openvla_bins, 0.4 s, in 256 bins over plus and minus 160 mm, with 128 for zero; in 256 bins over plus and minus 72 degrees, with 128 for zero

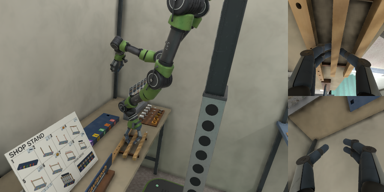R -217 -200 1696, -31 84 45, -62 18 -77, 37, tips 0 -27 145, 12 26 147, -12 26 147. L -74 288 1374, -14 98 15, 97 17 -19, 15, tips 0 15 144, 12 -17 146, -12 -17 146. Base. Camera 794, 10 -93 -36

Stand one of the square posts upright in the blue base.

128 128 128 128 128 128 75 128 128 128 128 128 128 128 128 128 130 108 121 128 128 128 1 128 123 126 128 133 126 128 133 126 128 128 128
